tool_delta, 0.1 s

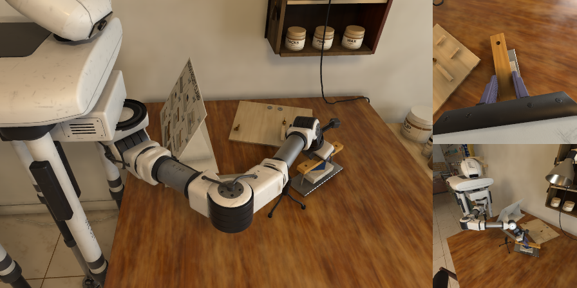R 358 709 782, 47 80 38, 62 1 -79, 31. Base. Camera 1616, 0 65 76, 100 0 0

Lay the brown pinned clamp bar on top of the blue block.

R496501504500500500469 B500500500
